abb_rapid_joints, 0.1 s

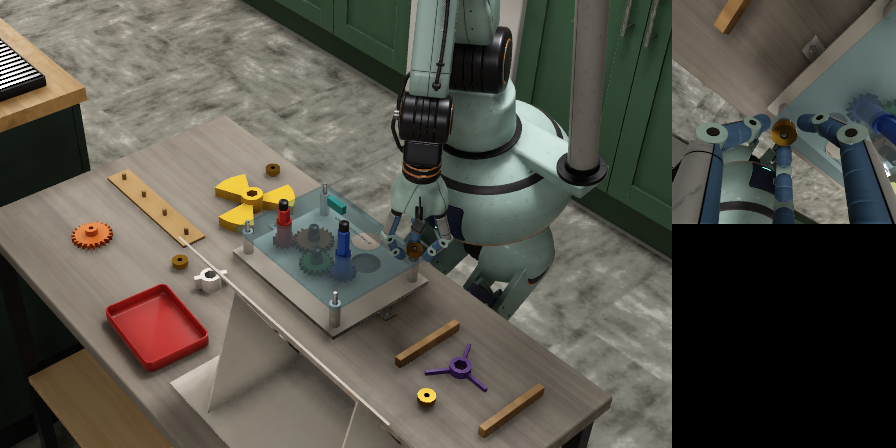R joints -32 5 135 -11 32 116, 255 171 70, -1 0 -100, 26 -97 0, 33, tips 0 -25 146, 21 13 147, -21 12 146. Torso joints 165. Base. Camera 1171 1030 1115, -51 -59 -63, -77 64 2
MoveAbsJ [-32.0,4.6,134.6,-10.9,32.1,115.8], vmax, fine, tool0;
g_MoveTo 33.5;
Set_thumb [0.0,-25.0,146.5];
Set_index [21.2,12.8,146.7];
Set_middle [-21.3,12.1,146.3];
Set_torso [165.2];
Set_base [0.0,0.0,0.0];

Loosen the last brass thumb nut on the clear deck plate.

MoveAbsJ [-31.9,4.8,134.3,-10.5,32.6,144.9], vmax, fine, tool0;
g_MoveTo 20.5;
Set_thumb [0.0,-14.0,146.4];
Set_index [12.2,6.8,146.7];
Set_middle [-12.3,7.1,146.3];
Set_base [-0.1,-0.1,0.0];
